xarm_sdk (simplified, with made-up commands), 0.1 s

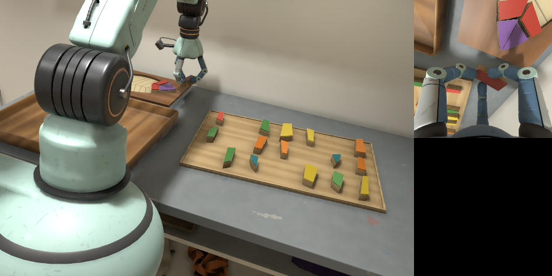R 593 67 90, -1 0 -100, 99 -13 0, 23, tips 0 -20 132, 17 8 133, -18 9 133. Base. Camera -524 -368 600, 82 25 -51, 35 -93 10
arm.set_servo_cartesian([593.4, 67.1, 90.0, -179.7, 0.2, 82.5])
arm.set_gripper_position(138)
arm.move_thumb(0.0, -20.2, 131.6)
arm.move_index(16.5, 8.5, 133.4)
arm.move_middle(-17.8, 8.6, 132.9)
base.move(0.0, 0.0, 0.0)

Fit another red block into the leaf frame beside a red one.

arm.set_servo_cartesian([610.1, 122.5, 90.0, -179.7, 0.2, 77.5])
arm.set_gripper_position(51)
arm.move_thumb(0.0, -18.8, 130.1)
arm.move_index(8.7, 5.6, 129.1)
arm.move_middle(-9.8, 7.5, 128.9)
